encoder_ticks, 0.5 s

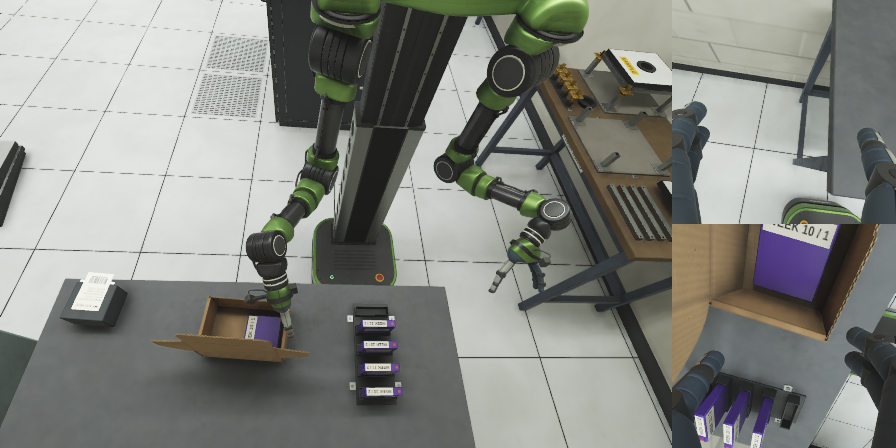R joints 23 5 108 33 -75 144, 550 -338 1020, 15 10 -98, -95 -27 -17, 107, tips 0 -62 145, 12 61 147, -12 62 146. L joints 36 -8 123 56 -100 59, 486 341 1065, 67 3 -74, 6 -100 1, 126, tips 0 75 145, 12 -74 147, -12 -74 147. Torso joints 756. Base. Camera 795 -292 1930, -50 10 -86, 2 99 10
2315,2107,3276,2419,1200,3687,107,0,-62,145,12,61,147,-12,62,146,2459,1956,3447,2690,916,2723,126,0,75,145,12,-74,147,-12,-74,147,756,0,0,2048

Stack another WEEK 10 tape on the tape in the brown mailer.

2169,2020,3358,2422,1285,3504,107,0,-62,145,12,61,147,-12,62,146,2459,1956,3446,2690,916,2723,126,0,75,145,12,-74,147,-12,-74,147,756,0,0,2048
